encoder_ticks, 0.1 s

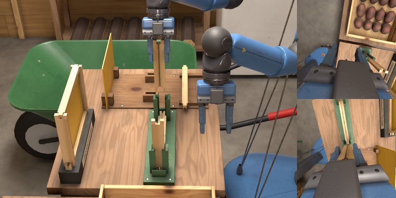R joints -21 25 94 16 -106 -45, 553 34 246, 10 33 -94, 95 -30 0, 38. L joints 12 12 110 -18 -112 52, 494 372 225, 10 32 -94, 95 -30 -1, 56. Torso joints 806. Base. Camera 868 1287 1052, -17 -78 -60, -97 24 -4
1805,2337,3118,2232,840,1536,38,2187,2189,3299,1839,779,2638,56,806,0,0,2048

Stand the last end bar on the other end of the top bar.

1790,2338,3101,2230,861,1545,28,2186,2189,3299,1839,778,2639,56,806,0,0,2048
